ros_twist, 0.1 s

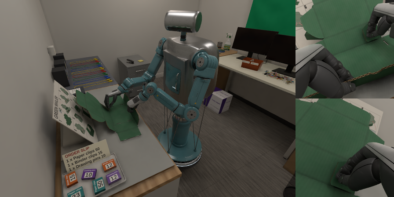R 616 -54 850, 42 31 -85, 91 -15 40, 0, tips 13 46 122, 21 49 125, 4 50 125. L 484 65 863, 2 -40 -92, -99 -12 3, 0, tips 15 -31 123, 21 -42 123, 4 -48 124. Base. Camera 719 895 1493, -33 -78 -54, -92 40 -1

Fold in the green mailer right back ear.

right_twist: {linear: {x: -0.073, y: -0.028, z: 0.153}, angular: {x: 0.03, y: 0.39, z: 0.13}}
right_gripper: {position: 0.000}
right_thumb: {thumb_x: -0.011, thumb_y: -0.081, thumb_z: 0.035}
right_index: {index_x: 0.009, index_y: 0.056, index_z: 0.030}
right_middle: {middle_x: -0.002, middle_y: 0.032, middle_z: 0.016}
left_twist: {linear: {x: 0.000, y: 0.000, z: 0.000}, angular: {x: 0.00, y: 0.00, z: 0.00}}
left_gripper: {position: 0.000}
left_thumb: {thumb_x: 0.000, thumb_y: 0.000, thumb_z: 0.000}
left_index: {index_x: 0.000, index_y: 0.000, index_z: 0.000}
left_middle: {middle_x: 0.000, middle_y: 0.000, middle_z: 0.000}
cmd_vel: {linear: {x: 0.000, y: 0.000}, angular: {z: 0.00}}
